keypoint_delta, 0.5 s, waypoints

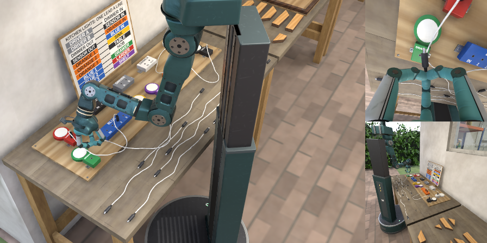R -339 1244 1096, 13 99 -3, 69 -7 72, 0, tips 0 -4 135, 7 4 136, -6 4 136. Base. Camera 1346, 1 71 70, 100 -1 0

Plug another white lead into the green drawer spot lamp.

R487525485590473461620444504t500522477i471483465m529483464 B500500500
